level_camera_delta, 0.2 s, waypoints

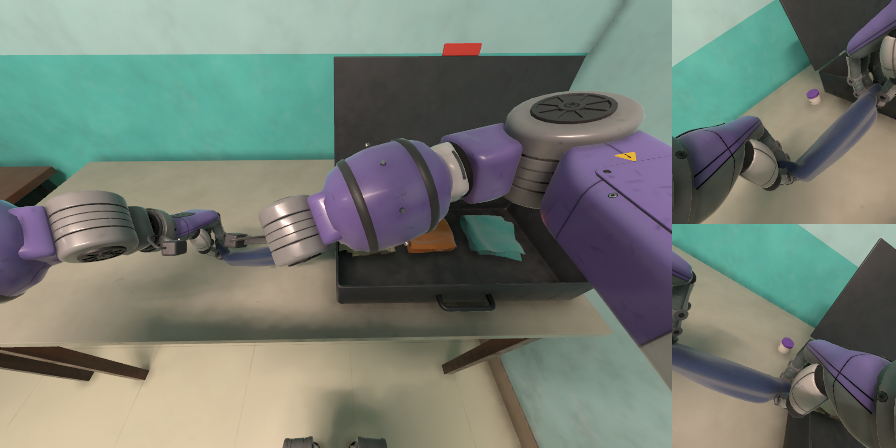R -68 398 274, -7 100 0, 9 0 100, 1, tips 16 40 123, 21 57 125, 3 55 124, -13 52 122. L -245 397 273, 7 100 -1, -13 0 -99, 0, tips 14 -38 125, 22 -51 126, 4 -51 124, -12 -47 121. Base. Head 0 49. Camera 520, 0 75 66, 100 0 0

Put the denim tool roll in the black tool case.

R503480507499499500499t504529485i499482493m501491496r500500500 L504480507499500500500t506464482i498520490m501508496r500500500 B500500500
